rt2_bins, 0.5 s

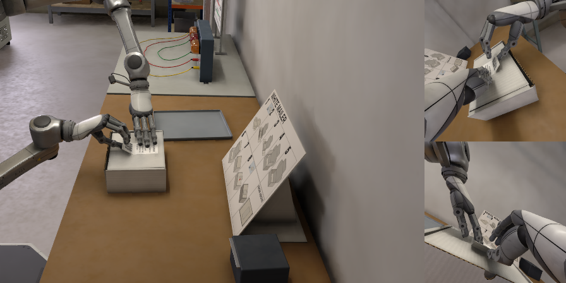R 545 -56 112, 79 5 -61, 62 -6 79, 17, tips 15 31 134, 25 64 135, 6 65 135, -11 65 132. L 583 72 70, 1 4 -100, -23 97 4, 38, tips 30 -105 101, 28 -152 107, 8 -166 109, -19 -154 108. Base. Camera 694 -1351 779, 9 89 -46, 100 -7 5

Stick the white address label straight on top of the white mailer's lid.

0 125 128 129 128 128 128 229 128 130 128 128 128 128 128 128 128 128 128 128 128 128 128 128 128 128 195 128 128 128 128 126 126 125 129 129 127 126 125 128 128 128
